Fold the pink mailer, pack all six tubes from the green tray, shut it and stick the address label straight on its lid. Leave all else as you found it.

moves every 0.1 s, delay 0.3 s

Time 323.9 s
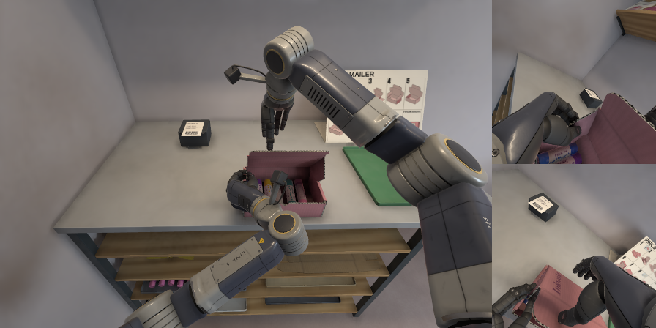C539 R515581373500598482499518598077t515501625i521593626m504593626r487594621l472595607e573558312 L501607366513526596599500487000t515461624i521448625m504448625r488451620l472451609e460626281 E499538

R499511489
R499513491 Lt502477490i499505498m500513492r500502499
R500514492
R500515493
R499515495 Lt504477490i500504498m502514491l498500500
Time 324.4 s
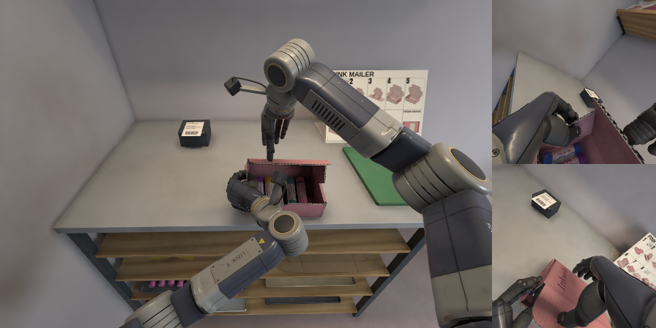C539 R515586368500598482499518598079t516499624i521593626m504593626r487594621l472595607e576562312 L501607366513526596599500487000t513462624i521449624m506449624r488451620l473451609e460626281 E499538

R499515496t498501501
R500516497
R500515498t499502501 Lt506476491l497500500
hold
R500501499
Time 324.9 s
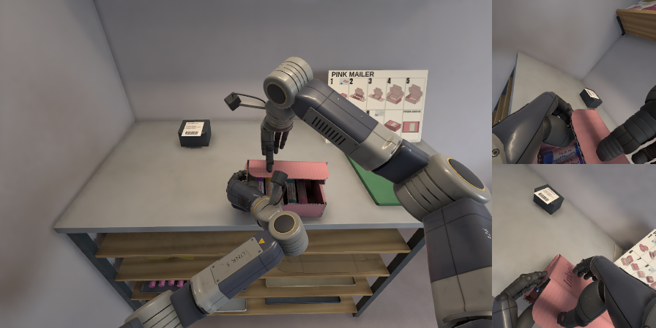C539 R515593366500598482499518598079t515499624i521593626m504593626r487594621l472595607e578566311 L501607366513526596599500487000t512462624i521449624m503449624r488451620l473451609e460626281 E499538

R500495499e501494500 Lt506476490l495499501
R500491499t499503500
R500488500
R499488500
R499493500
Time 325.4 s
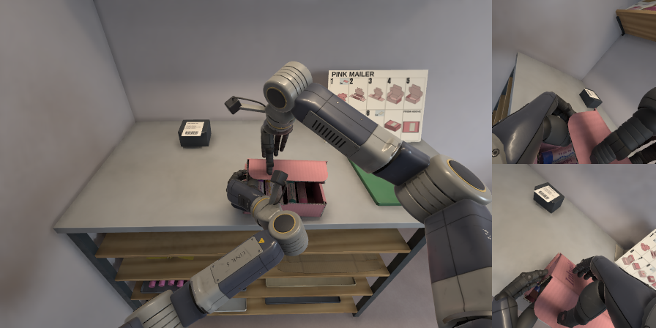C540 R515593366500598482499518598079t515499625i521593626m504593626r487594621l472595607e579567311 L501607366513525596599500487000t513462624i521449624m503449624r488452620l472450609e460626281 E499538

Lt506476490l498500500
R500499499
hold
Lt505482493i499504499m501511494l499500500
Lt502494498i500501499m501504498r500501500
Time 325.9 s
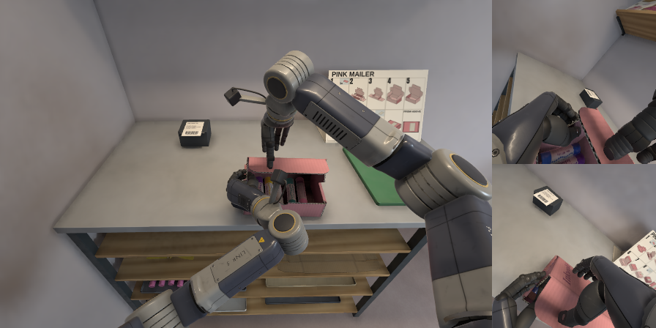C540 R515589366500598482499518598077t515501624i521593626m504593626r487594621l472595607e578564311 L501606366513526596599500487000t513462624i521448624m503449624r488451620l471450610e460626281 E499538

Rt499500500 Lt500501500i500499500m500499500r500499500l500499500
Lt500502500i501498500m501498500r500497500l500498500
Lt500503500i500496500m500497500r500496500l500496500
Rt500499500 Lt500504500i500495500m500496500r500495500l500495500
Lt501510500i500487501m501486500r500484501l499482500
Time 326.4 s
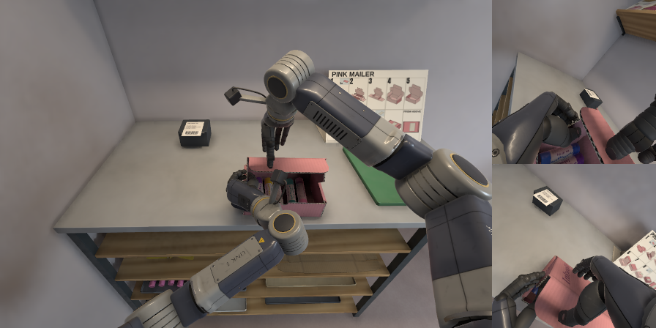C540 R516589366500598482499518598076t514502624i521593626m504593626r487594621l472595607e578564311 L501607366513526596599500487001t513463625i521447624m503448625r488451620l471450610e460626281 E499538

Rt500498500 Lt502516500i500481501m501483500r500481502l499479500
R499500499 Lm501485500l500484500
Lm501490501r500488501l501490499
Rt501499500 Ll502494499
Li500499500
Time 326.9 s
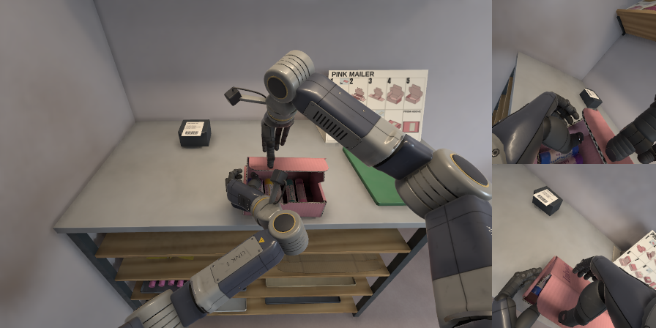C539 R516589366500598482499518598077t514501624i521593626m504593626r487594621l472595607e578564311 L501606366513526596599500487029t514476625i521431625m503432625r488433621l471430610e460626281 E499538

Lm500499500l501498500
hold
Rt501499500
hold
L499499497
Rt502500500 L496500488500502500500
L493501479500506500500
L490501477500508500500
